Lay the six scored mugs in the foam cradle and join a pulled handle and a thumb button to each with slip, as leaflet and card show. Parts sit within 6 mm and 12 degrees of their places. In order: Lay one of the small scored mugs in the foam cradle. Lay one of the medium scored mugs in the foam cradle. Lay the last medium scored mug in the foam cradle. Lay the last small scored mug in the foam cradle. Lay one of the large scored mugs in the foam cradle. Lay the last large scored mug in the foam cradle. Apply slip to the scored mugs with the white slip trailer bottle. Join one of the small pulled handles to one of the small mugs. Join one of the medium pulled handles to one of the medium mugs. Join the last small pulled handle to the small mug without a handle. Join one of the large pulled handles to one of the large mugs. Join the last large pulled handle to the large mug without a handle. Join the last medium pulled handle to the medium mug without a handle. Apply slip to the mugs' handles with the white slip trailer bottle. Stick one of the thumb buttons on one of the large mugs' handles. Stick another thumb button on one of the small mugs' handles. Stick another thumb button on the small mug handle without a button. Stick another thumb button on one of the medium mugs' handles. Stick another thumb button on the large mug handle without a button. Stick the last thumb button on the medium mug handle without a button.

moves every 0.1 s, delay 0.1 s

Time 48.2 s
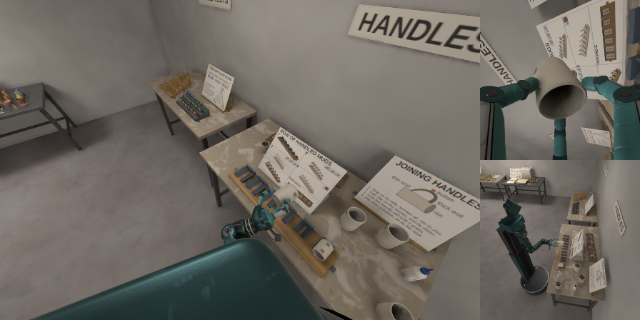C548 R541662342569505572442563552069t500458652i537522652m464521652e508649250 E570548

Ri479484493
Ri479484493
R499499499i479484493
Ri479484493
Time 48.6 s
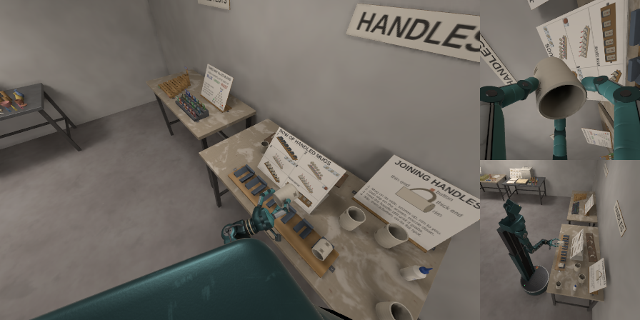C548 R541662342569505572442563551069t500458652i537522652m464521652e507649250 E570548

Ri479484493
Ri479484493
Ri479484493
Ri479484493 B500500500
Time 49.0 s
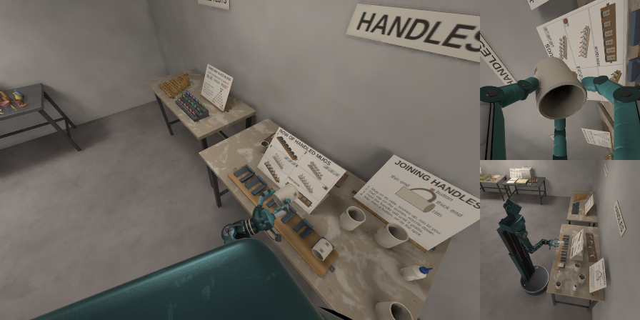C548 R541662342569505572442563551069t500458652i537522652m464521652e507649249 E570548

R499504500i479484493e500505500
R500511500i479484493e500512500
R500518500i479484493e500518500
R500523500i479484493e500520501
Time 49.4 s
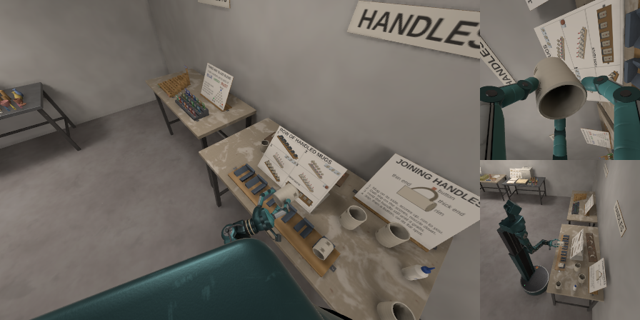C548 R541663342569505572442563551069t500458652i537522652m464521652e507648250 E570548

R500526500i479484493e499520502
R500523500i480484493e500520501
R500519499i480484494e500521499
R500519499i480484494e500521499
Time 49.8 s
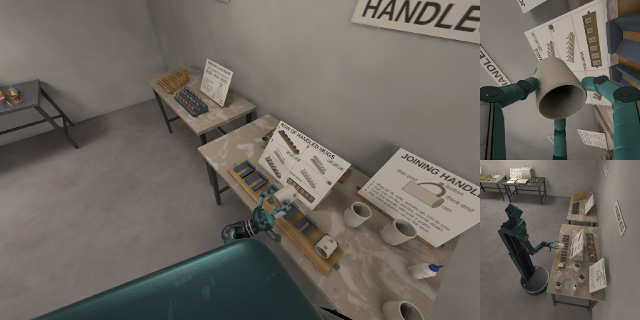C548 R541664342569505572442563552069t500458652i537522652m464521652e507647250 E570548

R500520500i480484493e500520500
R500520500i480484493e500520500
R500519500i480484494e500520500
R500518500i480484494e500520499
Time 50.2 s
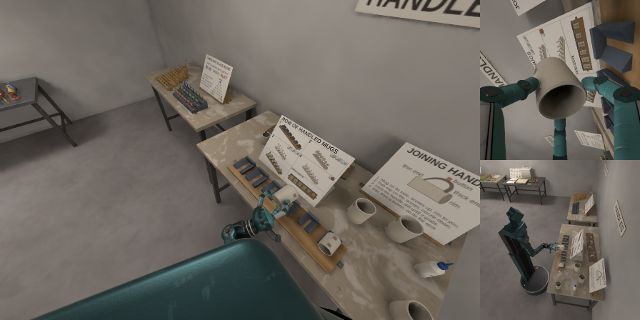C548 R541664342569505572442563551069t500458652i537522652m464521652e507648250 E570548

R500516500i480484494e500521498
R500510499i480484494e501518497
Ri480484494
Ri480483494
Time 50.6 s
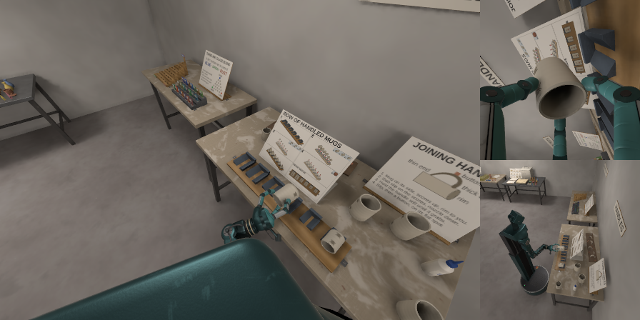C548 R541662342569505572442563551069t500458652i537522652m464521652e507648249 E570548

Ri480483493
R500501500i480483493
Ri480483493
R499500501499500499500i480483493
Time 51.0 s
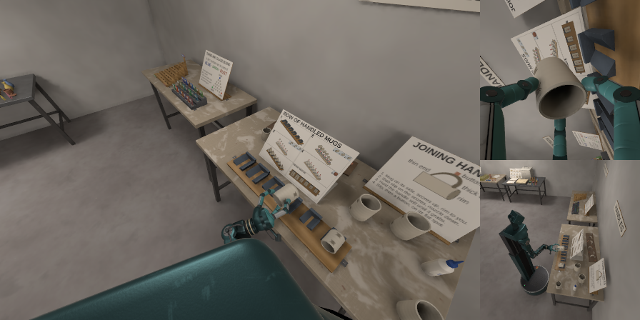C548 R541662342569505572442563551069t500458652i537522652m464521652e507649249 E570548

R497501505495500497500i480483493
R495502510490499496500i480483493
R493502515485499494500i480483493
R491503518482499492500i480483493m522488493
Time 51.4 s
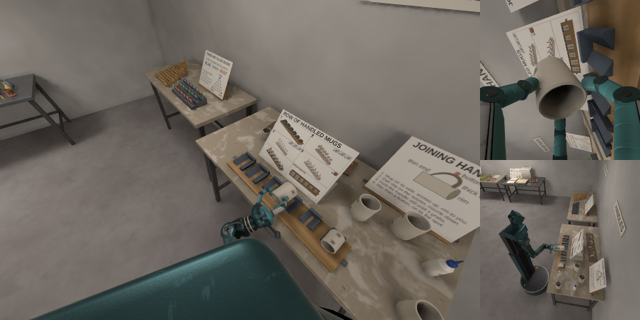C548 R540663345569510572445571544069t500458652i537522652m464521652e507649251 E570548

R490505521479499490500i480483493m522488493
R489505523477499489500i480483493m522488493
R488503523477499489500i480483493m521488493
R489501522478498490500i480483493
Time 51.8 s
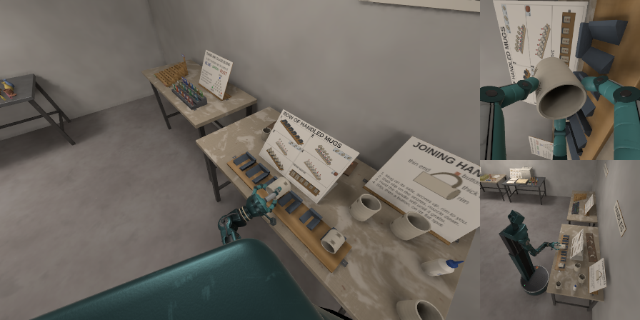C548 R535666355571523567456589516068t500458652i537522652m464521652e505647258 E570548

R490499519479498491500i480483493
R491498515482499492500i480483493
R493501513486499493500i480483493
R496506511489499494500i480483493
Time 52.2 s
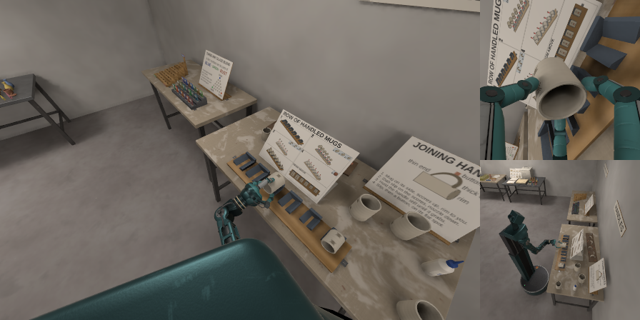C548 R531666362573532560469594488068t500458652i537522652m464521652e502645265 E570548

R499510507494499496500i480483493m521489493
R501510504498499499500i480483493m521489493
R501506501i480483493m521489493
Ri479483493m521489493
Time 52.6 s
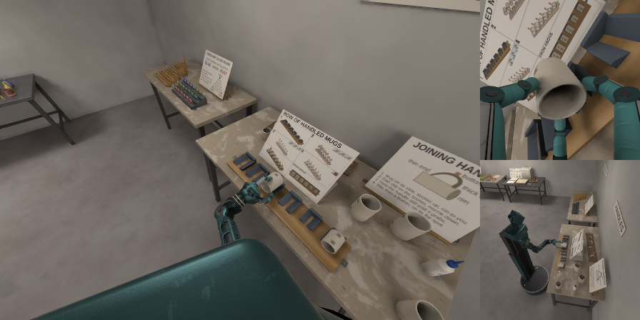C548 R531670365574534558473594479068t500458652i537522652m464521652e501643269 E570548

Ri479483493m521489493
R500500499i479483493m521489493
R500503499501500500500i479483493
R502511500505501500500i479483493
R503516500507501500500i479483493
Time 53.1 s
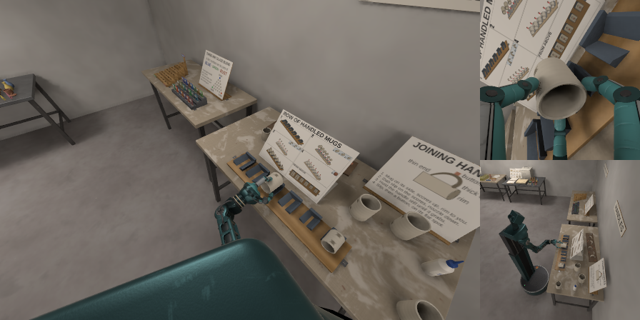C548 R531671365574534558473594480068t500458652i537522652m464521652e501643270 E570548

R503513500505500500500i479483493
R502508501i479483493
R501504500i479483493
R500502499i479483493
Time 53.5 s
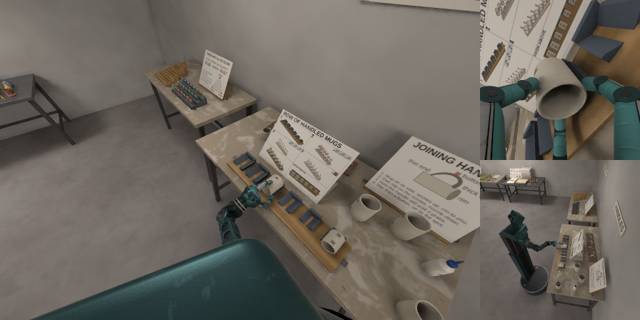C548 R532676365574530560472595487068t500458652i537522652m464521652e500640275 E570548

R500502500i479483493
R500501500i479483493m521489494
R500501500i480483494m521489494
Ri479483493m521489494
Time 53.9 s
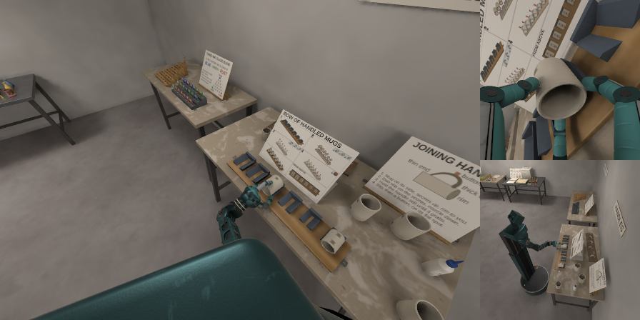C548 R532677366574530560472595487068t500458652i537522652m464521652e499640276 E570548

Ri480483493m521489493
Ri480483493m521489494
Rt500512498i486489497m514493497
Rt500503500i497497500m503498500
Rt500499500i501500500m499500500
Rt500499500i501501500m499500500
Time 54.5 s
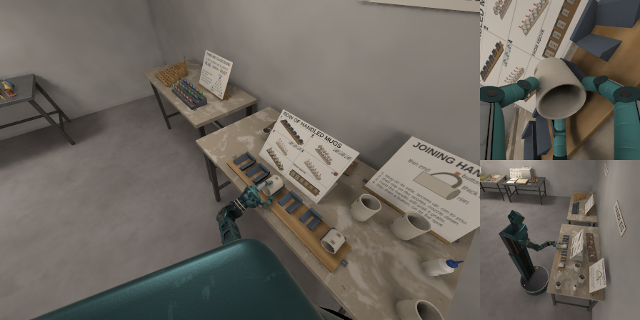C548 R532677366574530560472595486070t500457653i538522652m463522652e499640276 E570548

Rt500498500i502501500m499501500
Rt500498500i502501500m499501500
Rt500493500i506503500m494503500
Rm493504500
hold
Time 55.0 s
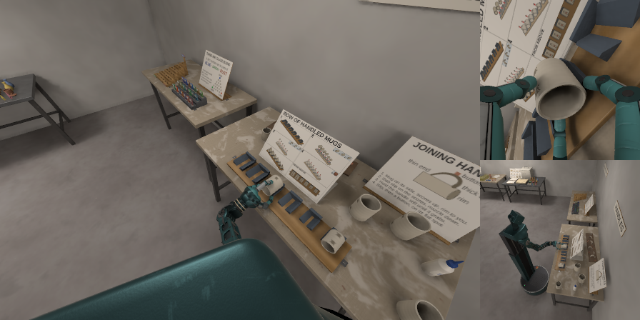C548 R532677366574530560472595487077t500453653i541524652m460523652e499640276 E570548

Rm498501500
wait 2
R499500499
R496500497
R493499494
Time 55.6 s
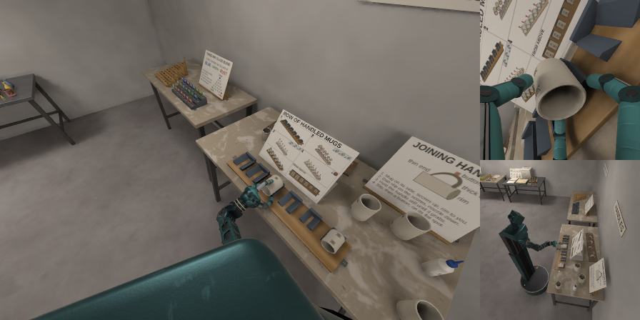C548 R532677365574530560472595487087t500448653i545526652m455526652e499640276 E570548

R489497491
R486495488
R484491488
R486489489
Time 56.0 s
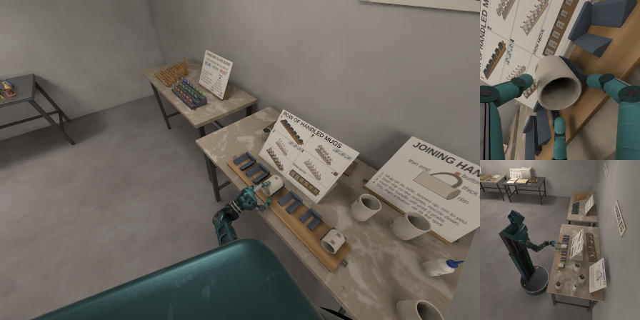C548 R527676362574530560472595487087t500448653i545526652m455526652e498642272 E570548

R491490493
R495493496
R498497498
hold
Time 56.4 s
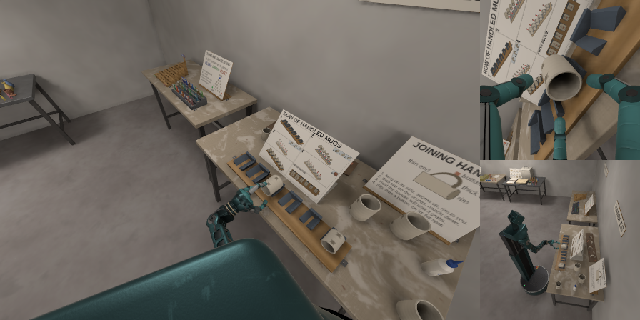C548 R523672358574530560472595487087t500448653i545526652m455526652e498644267 E570548

hold
E496500
E477500
E446500
E417500
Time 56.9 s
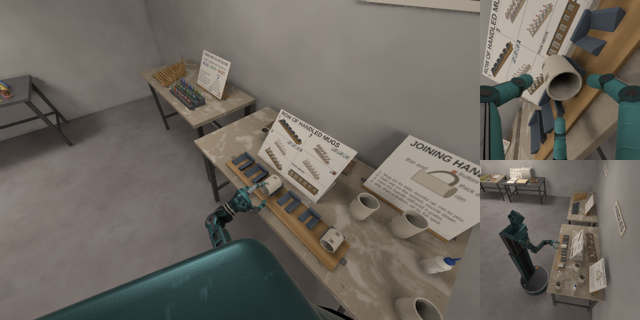C548 R519672359573530562473595486087t500448653i545526652m455526652e498644266 E568548

E402500
E409500
E436500
hold
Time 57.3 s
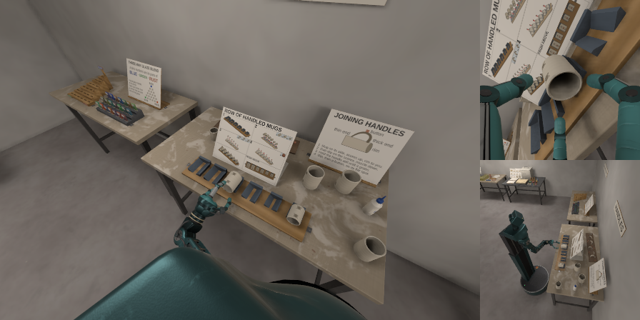C548 R472672358545530584480595477087t500448653i545526652m455526652e486644264 E547548

hold
hold
hold
hold
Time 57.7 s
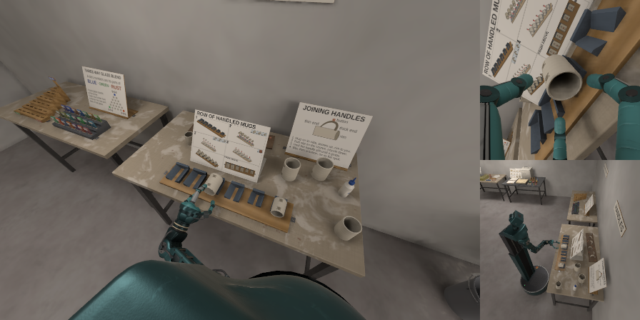C548 R457672354535530589483595475087t500448653i545526652m455526652e482644262 E540548

hold
R503494497499501501500t500499500i501501500m499500500
R508489494498503502500t500494500i506503500m495503500
R520490491495507504500
R534492490491511507500
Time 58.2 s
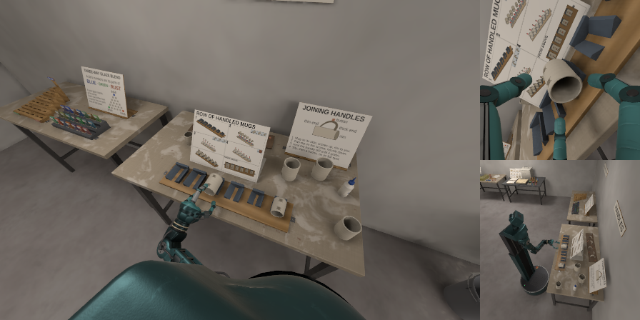C548 R460669352537533587479594473093t500445653i547527652m453527653e484645260 E540548

R548495490487514510500
R556498490484515512500
R559499492484516513500
R559499494484516513500
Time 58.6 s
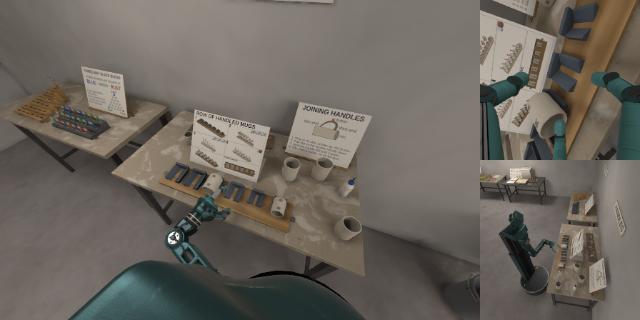C548 R482668347545557569458582460099t500442653i550529652m450529652e494648255 E540548

R559497497484516513500
R560494499485515513500
R560492501487514513500
R561492501489513512500
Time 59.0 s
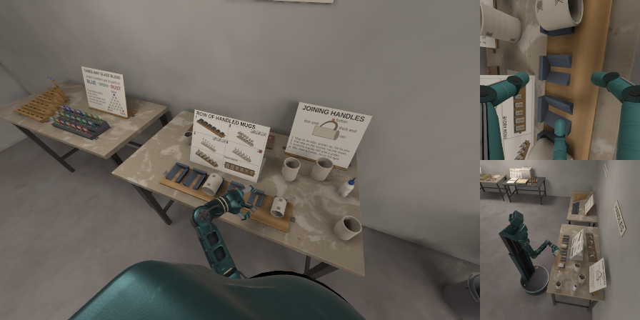C548 R508667345544580542433560456099t500442653i550529652m450529652e500648255 E540548

R561491499490512511500
R561491497491511511500
R561492495491510511500
R560493492491509511500
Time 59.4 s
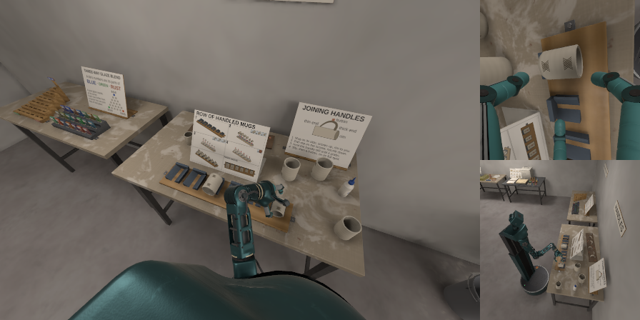C548 R534664343533592522417539461099t500442653i550529652m450529652e504647263 E540548

R560494490492507512500
R560495489492505513500
R561495488492504513500
R560495488492504512500
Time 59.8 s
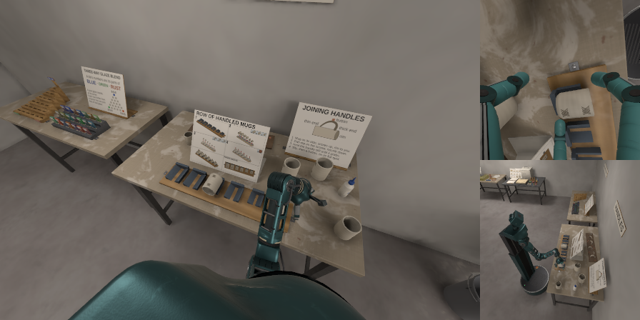C548 R560662338515599507408517465099t500442653i550529652m450529652e515644274 E540548

R560495488492503513500
R559493487493502513500
R557491484494502513500
R554490483495502513500
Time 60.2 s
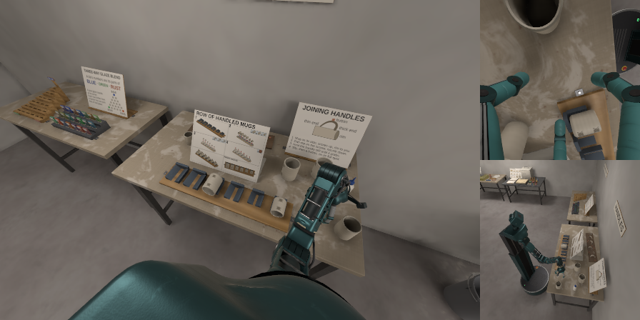C548 R585659332494600496405493468099t500442653i550529652m450529652e535635283 E540548

R548490481497502512500
R541491481498501511500
R533494482498501510500
R526497484499501508500
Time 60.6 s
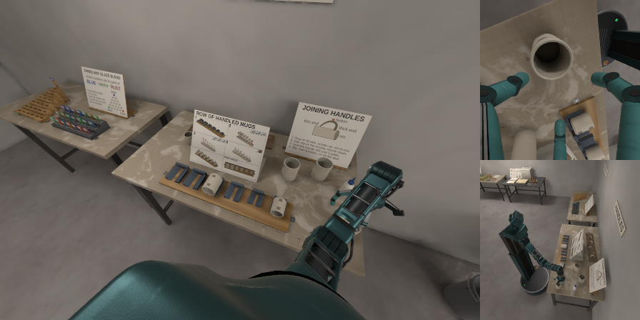C548 R605655324475596491408473471099t500442653i550529652m450529652e554621285 E540548

R518502488500501505500
R511506492500501503500
R505506496
hold
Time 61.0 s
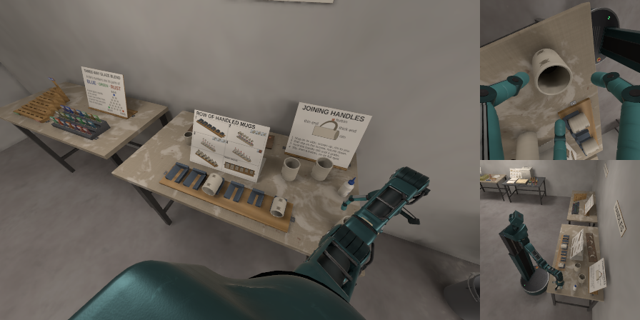C548 R612657319467594490410466472099t500442653i550529652m450529652e563615283 E540548

R499500500
hold
R500500500500501500500
R500500500500505500500
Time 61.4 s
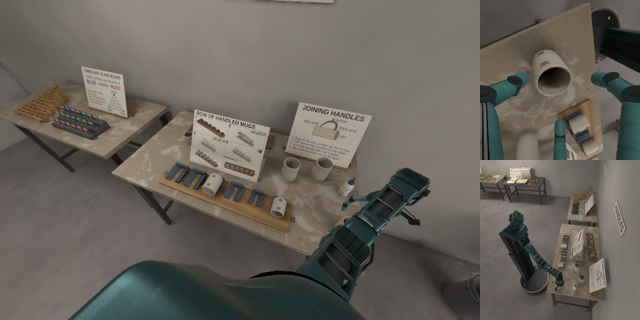C548 R612657319467594490410466473099t500442653i550529652m450529652e563615283 E540548

R500500499500511500500
R499500498500517500500
R498500498500521500500
R498500499500522500500
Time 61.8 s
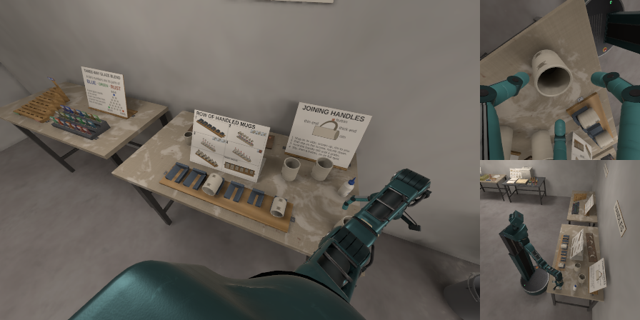C548 R612657319466594497406466491099t500442653i550529652m450529652e563615282 E540548

R499500499499522501500
R499501499499519501500
R499501500500516500500
R499500500500512500500
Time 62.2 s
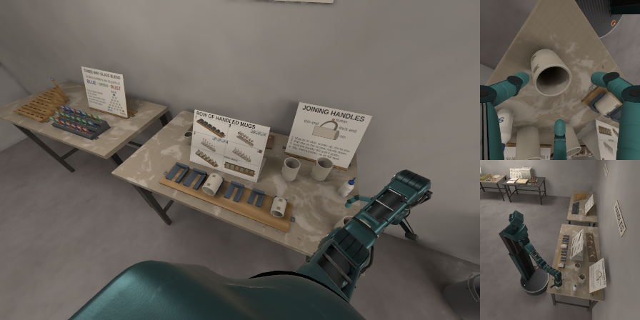C548 R611657319466594507408465520099t500442653i550529652m450529652e563616282 E540548

R500499500500509500500
hold
R500500500500501500500
hold
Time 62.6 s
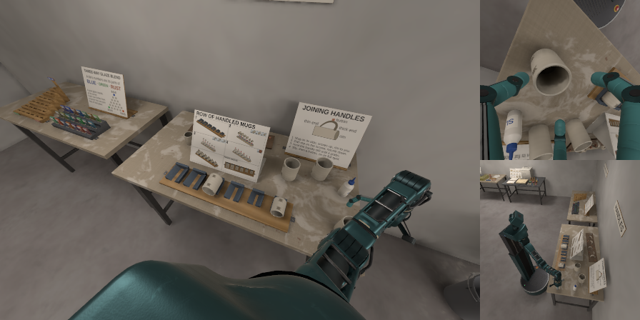C548 R611657319467594511411466531099t500442653i550529652m450529652e562616282 E540548

hold
R500511500500502500500t500505500i495497500m504497500
R500522500500504500500
R500523499t500501500i499500500m501500500
R500520500t500505500i493496500m507496500
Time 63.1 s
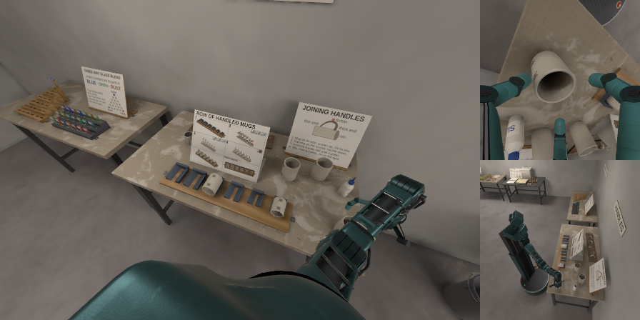C548 R611663319468594512412465534091t500446653i546527652m453527652e562618281 E540548

R500516500t500502500i499499500m502499500
R500512500t500505500i493496500m506496500
R500507500t500499500i501501500m499501500
R500504500
